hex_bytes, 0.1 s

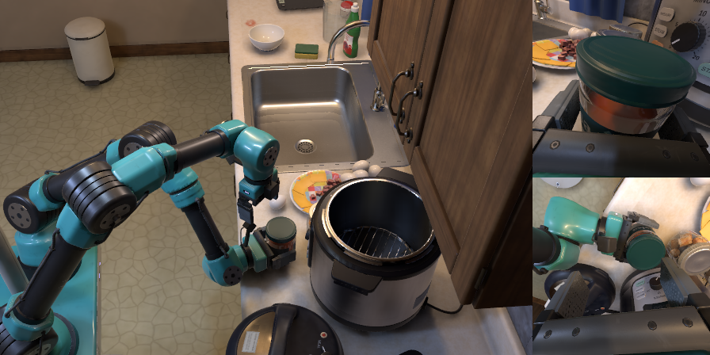R -22 1066 987, 0 100 0, 60 0 80, 94. L 41 1240 1006, 90 3 44, 44 0 -90, 94. Camera 1291, 0 70 71, 100 0 0

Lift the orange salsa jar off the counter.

8008008008008008000008008008008007FA7F46E4
